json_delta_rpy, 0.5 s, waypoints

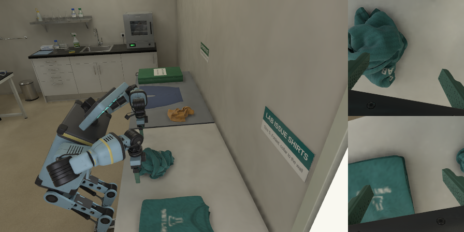R 425 -347 246, 0 0 -100, 0 100 0, 110. L 430 47 224, 0 0 -100, 0 100 0, 110. Base. Camera 554 -1188 1042, 6 86 -50, 100 -9 -3

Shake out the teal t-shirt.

{"right": {"position": {"x": -0.2, "y": -0.2, "z": 0.0}}, "left": {"position": {"x": 71.2, "y": -16.0, "z": -12.3}}, "base": {"forward": 0.1, "left": 0.2, "turn_left": 0.0}}
